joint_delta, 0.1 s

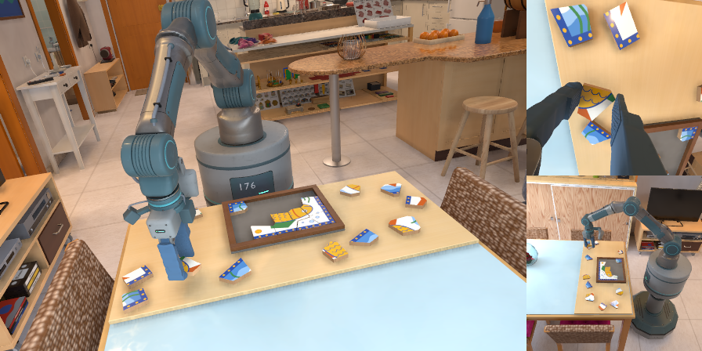R joints 19 50 74 -1 66 -92, 622 -210 814, -17 4 -98, -94 28 18, 50. Torso joints 81. Base. Camera 1309 -118 1295, -89 12 -43, 19 98 -11

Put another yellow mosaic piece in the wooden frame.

R496466567549462710495 B500500500
